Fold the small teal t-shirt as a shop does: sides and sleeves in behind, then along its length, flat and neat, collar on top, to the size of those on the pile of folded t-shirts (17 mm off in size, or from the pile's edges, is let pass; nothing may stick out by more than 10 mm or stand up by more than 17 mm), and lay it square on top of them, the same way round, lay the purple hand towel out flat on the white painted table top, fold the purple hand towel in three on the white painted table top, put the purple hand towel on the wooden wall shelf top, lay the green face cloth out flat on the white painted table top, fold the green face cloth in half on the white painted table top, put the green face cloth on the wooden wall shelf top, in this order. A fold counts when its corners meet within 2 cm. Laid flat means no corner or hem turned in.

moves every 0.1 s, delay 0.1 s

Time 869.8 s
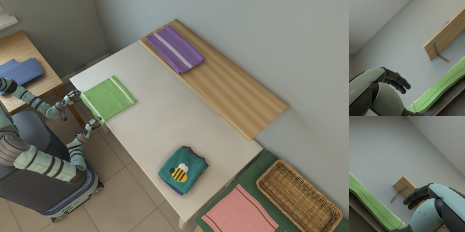C559 R386818424569524568519403515050t513508604i518570606m503571605e377789335 L347818472580524555481597485047t513490605i518432605m504431605e249793471

L500499500502501497500
L499499499501500499500
hold
hold
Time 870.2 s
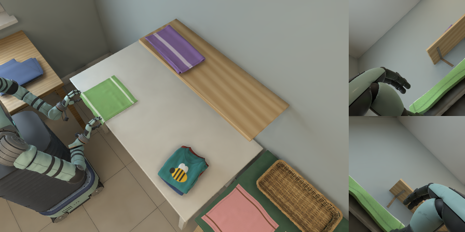C559 R386817424570521569516402513050t513508604i518570606m503571605e376789335 L347818472581521555484598487050t513492605i518429605m503429605e249793471

R499501499 L499501499
R499503498 L499502499
R500504498 L499504499
R500505498 L498505498
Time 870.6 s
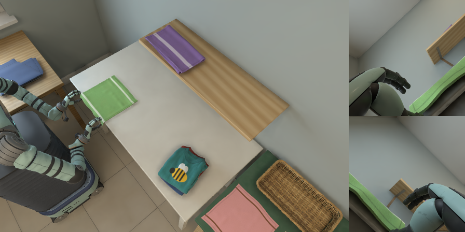C559 R386819424570521569516402513050t513508604i518570606m503571605e375790335 L346819472581521555484598487050t513492605i518429605m503429605e250794470

R500504499e500500504 L499503499
R500502500 L500502500
R503501502 L502501502
R505501503 L504500504
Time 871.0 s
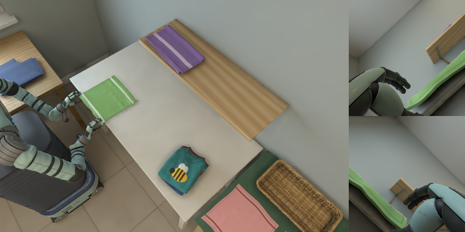C559 R387821424570521568516402513050t513508604i518570606m503571605e375790337 L347821472581521555484598487050t513492605i518429605m503429605e250794469

R505500504 L505500504e508499504
R504498503 L504499503
R502495501 L502496502
R500493500500500499500 L501493500
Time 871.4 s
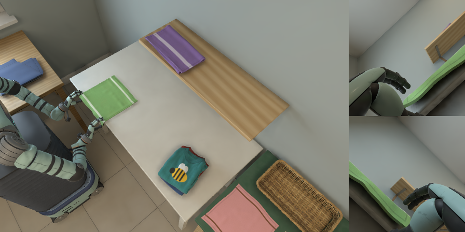C559 R389821426570521568517402513050t513508604i518570606m503571605e376790338 L349821474581521555484598487051t513492605i518429605m503429605e252794471

R499492500 L500491499
R499490500 L499490500
R500491499 L499491500
R500492499 L500492499
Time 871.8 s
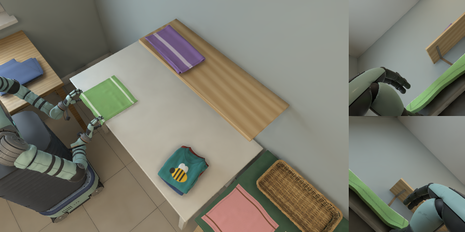C559 R388817426570521568516402513050t513508604i518570606m503571605e378789337 L349817474581521555484598487051t513492605i518429605m503429605e251793472

R500492500 L500492499
R499491500 L499491500
R499492499 L499491500
R499492499 L499493499
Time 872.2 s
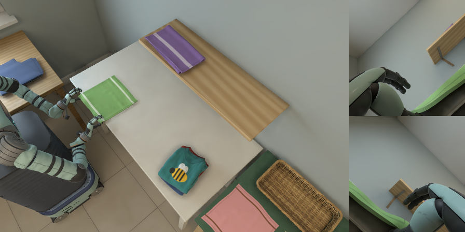C559 R388814426570521568516402513050t513508604i518570606m503571605e379788336 L349814474581521555483598487051t513492605i518429605m503429605e250792474

R499494499 L499494499
R500495499 L499495499
hold
hold
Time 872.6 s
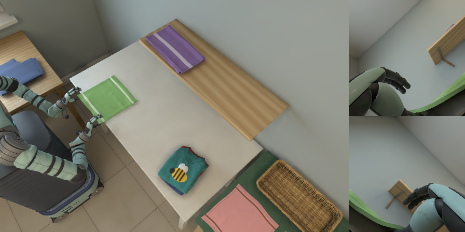C559 R389813426570521568516402513050t513508604i518570606m503571605e380787335 L349813473581521555484598487051t513492605i518429605m503429605e250792474

R499499500
hold
hold
R499499499t500503500i500498500m500497500 Lt500498500i500503500m500503500
R499500499t500505500i500495500m500495500 L499500500t500496500i500505500m500505500
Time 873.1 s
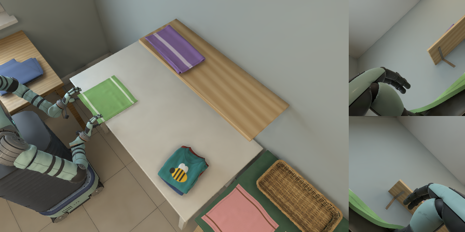C559 R388813426570520568516402513049t513509604i518570606m503570606e380787335 L349813474581521555484598487050t513492605i518430605m503430605e250792474

R499501499t500505500m500495500 L499501499m500505500
Rt500505500i500495500m500495500 L499501499t500496500i500505500m500505500
R499500499t500504500i500495500m500495500 L499500499t500496500i500505500m500505500
R498501499t500504500i500494500m500494500 L499500499t500496500i500505500m500505500
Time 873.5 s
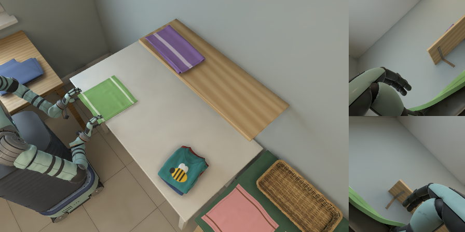C559 R388814426570520568516402513037t513514604i518564606m503564606e379787335 L348814473581521555484598487039t513487605i518436606m504436605e250792474

R498501500t500504500i500494500m500494500 L499501499t500496500i500506500m500505500
R499501500t500504500i500494500m500494500 L499501499t500495500i500506500m500505500
R499501499t500504500i500494500m500494500 L499501499t500495500i500506500m500505500
Rt500504500i500494500m500494500 L499501499t500495500i500506500m500505500
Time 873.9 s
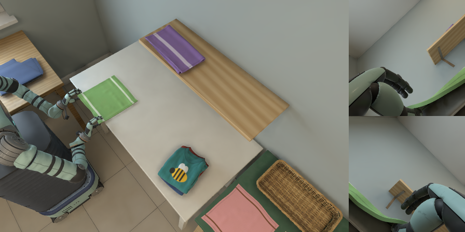C559 R388815426570520568516402513026t513519604i518557606m504557606e378788336 L348815473581521555484598487027t513482605i518443606m504442605e250792473

R499500499t500504500i500494500m500494500 Lt500495500i500506500m500505500
R499501499t500504500i500494500m500494500 L499500499t500494500i500506500m500505500
R498501500t500504500i500494500m500494500 L499501499t500494500i500506500m500505500
R498500500t499504500i500494500m500494500 L499501499t500494500i500506500m500506500
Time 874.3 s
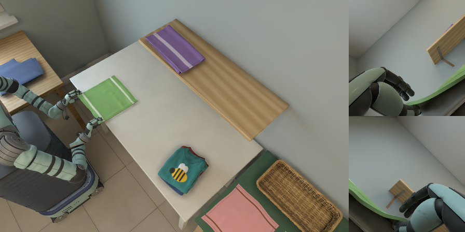C559 R388816426570520568516402513014t513523604i518550606m504550606e378789336 L348816473581521555484598487015t513476605i518450606m504448606e250793472

R499500499t499505500i500493500m500494500 L499501500t500494500i500506500m500506500
R499501499t500505500i500493499m500494499 L499501500t500494500i500507500m500506500
R499501499t500505500i500493498m500494499 L499500499t500494500i500507499m500506500
Rt500505500i500494498m500494500 L499500499500500499500t500494500i500507498m500506500
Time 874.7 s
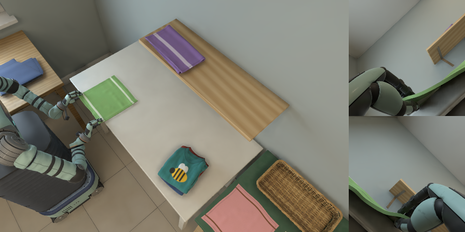C559 R387817425570520568516402513003t513528605i518543606m504543605e377789336 L348816473581521555484598487003t513470605i518456606m504454606e250793472

Rt500506500 L499500499t500493499m500506499
Rt500507500 Li499504499m500504499
Rt501506499i499499500m500497499 Lt500489496i499508497m500503498
Rt501513496i499494498m500494497 Lt501482494i498512495m500505497
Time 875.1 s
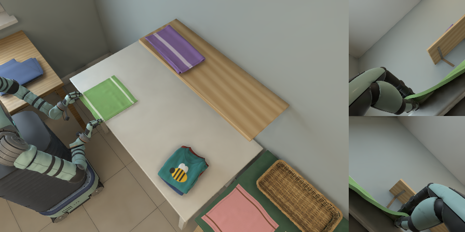C559 R387817425570520568516402513000t512529606i518542605m503540607e377789336 L348817473581520555484598487000t513470606i518458606m503459606e250793472

Rt502519493i498489495m501492496 Lt502478491i498515493m501507496
Rt503521491i499487494m501492495 Li498514494m501506497
Rt503521492 Lt502478492
hold
Ri502488495 Li500514494
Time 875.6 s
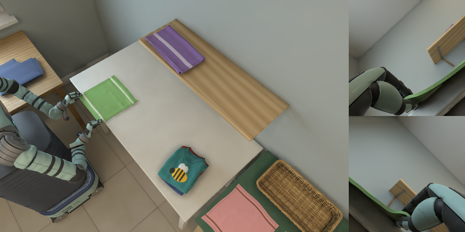C559 R387817425570520568516402513000t511530605i514541605m502539606e377789336 L348817473581520555484598487000t512469605i516458605m504460605e250793472

hold
hold
hold
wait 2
R499496499499500502500 L499495499500500501500
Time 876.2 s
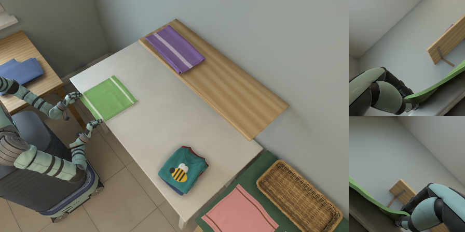C559 R387817425570520568516402513000t512529605i517540605m502539606e377789336 L348817473581520555484598487000t513469606i518458605m504459605e250793472

R499492499498500503500e508494498 L499491499499500503500
R499487499498500503500e511491497 L498487499497501504500
R498484499497500504500 L498483499497500504500
R499482499496500505500 L499481500496500505500
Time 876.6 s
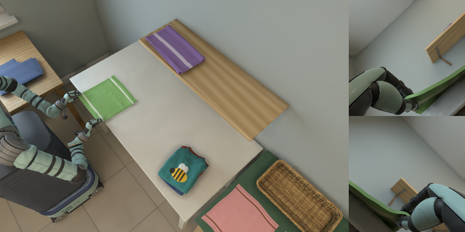C559 R387812425569527567521404517000t512529605i517540605m502539605e381786334 L347812473580527554479596483000t513469606i518458605m504459605e248791475

R499481499496500505500 L499481499496500505500
R499481499496500505500 L499481499496500505500e496491511
R499481499496500505500 L499480499496500505500e497490512
R500481499496500505500 L499480499496500505500
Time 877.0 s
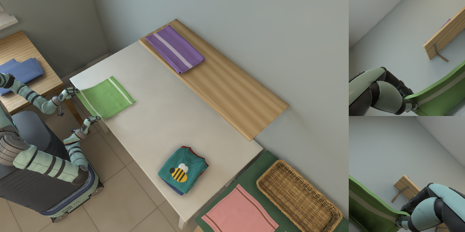C559 R387805425566537565529407524000t512529605i517540605m502539605e386781331 L347804472577537552471593477000t513469606i518458605m504459605e245787480

R500480499496500505500 L499481499496500505500
R500480499496500506500 L499480500496500505500
R499481500496500506500e510489499 L500480500496500505500
R499480500496500505500 L500481500496500505500
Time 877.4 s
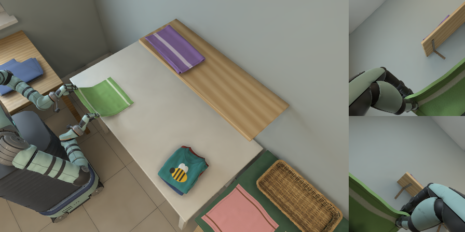C559 R387797425562547562537412530000t512529605i517540605m502539605e389777329 L347797472574547549463588471000t513469606i518458605m504460605e243784483

R500480500495500505500m502494497 L500481500495500506500
R501481500495500506500 L500480500495500506500
R500481500495500506500 L500480499495500506500e504495507
R500480499495500506500 L500480499495499506500e506495507
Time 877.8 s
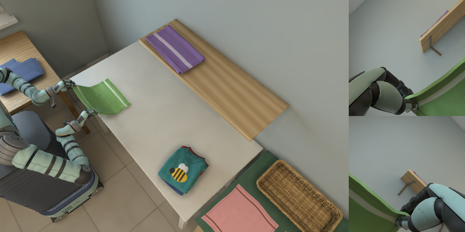C559 R387789425557558558545418537000t512529605i517540605m503539606e392773329 L347789472569557545455582464000t513469606i518458605m504460605e244781486

R500480499496500506500 L500481500495499506500
R500481500496500506500 L500482500495500506500
R499483500495500505500e506493504 L500482500496500505500
R499486500496500504500 L499485500497500504500
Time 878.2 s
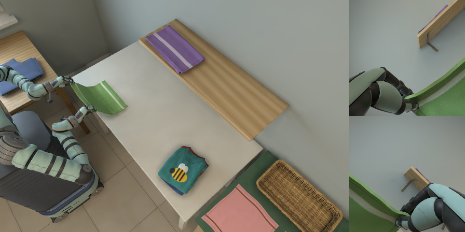C559 R387782425552567554552426542000t512529605i517540605m503539606e395770329 L347782472563566540448575458000t513470606i518458605m504460605e246780487

R499489500498500503500 L499489499498500503500
R499494499499500502500
R499497499
L499498500500500500500
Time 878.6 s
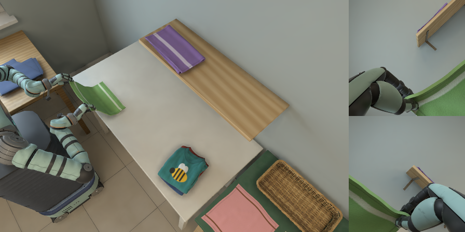C559 R387780425549570552554429544000t512529605i517540605m503539606e395769330 L347779472561569539446572457000t513470606i518458605m504460605e247780487

hold
hold
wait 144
R500498499 L500498499
R500496499 L500497499
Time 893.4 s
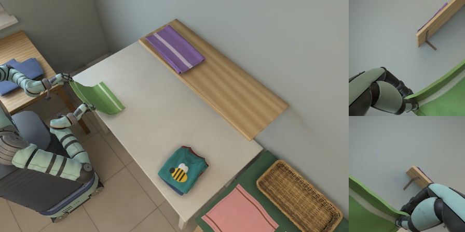C559 R387780425549569552554428544000t512530605i517540605m503539606e395769330 L347779472561569539446572457000t513470606i518458605m504460605e248780488

R499495499 L499495499
R499494499 L499494499499500500500
R499493500 L499494500
R499493500500500499500 L499494500
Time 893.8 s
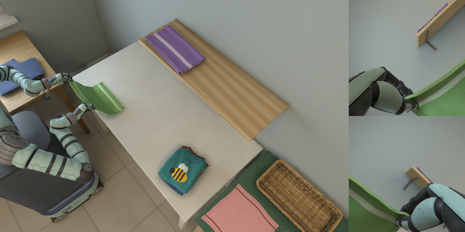C559 R387778425549569552554428544000t512530605i517540605m503539606e396769330 L347778472561569538446572456000t513470606i518458605m504460605e248780488

R499495499 L499494500
R500496499
L500497499
hold
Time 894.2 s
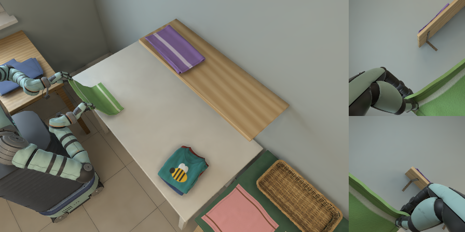C559 R387776425550569552553428544000t512530605i517540605m503539606e396768330 L347776472561569538446572456000t513470606i518458605m504460605e248780488

hold
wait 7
R498496499 L499497499
R498494499500501500500 L498494499
R499493500 L498493500
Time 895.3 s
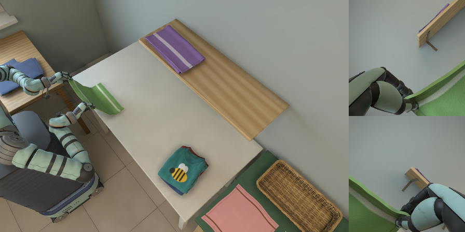C559 R387775425550569552554428544000t512530605i517540605m503539606e395769331 L347776472561569538446572456000t513470606i518458605m504460605e249780488

R499493500 L499494500
hold
L499497499
L499498499
